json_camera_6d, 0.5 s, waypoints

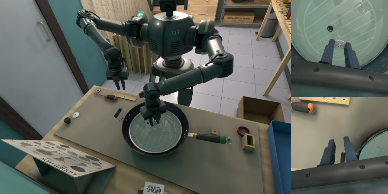R -138 -53 886, 10 71 70, 99 -2 -12, 21. L 45 127 777, 10 71 69, 92 -33 21, 24. Base. Camera 748, -10 -71 -69
{"right": {"position": [-0.138, -0.053, 0.886], "rotation": [0.073, -0.703, 0.707, 0.993, -0.018, -0.121], "gripper": 0.021}, "left": {"position": [0.045, 0.127, 0.777], "rotation": [-0.379, -0.618, 0.688, 0.920, -0.329, 0.211], "gripper": 0.024}, "base": [0.000, 0.000, 0.000]}

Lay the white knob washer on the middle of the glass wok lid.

{"right": {"position": [-0.138, -0.053, 0.886], "rotation": [0.073, -0.703, 0.707, 0.993, -0.018, -0.121], "gripper": 0.021}, "left": {"position": [0.045, 0.133, 0.783], "rotation": [-0.379, -0.618, 0.689, 0.920, -0.330, 0.210], "gripper": 0.021}, "base": [0.000, 0.000, 0.000]}
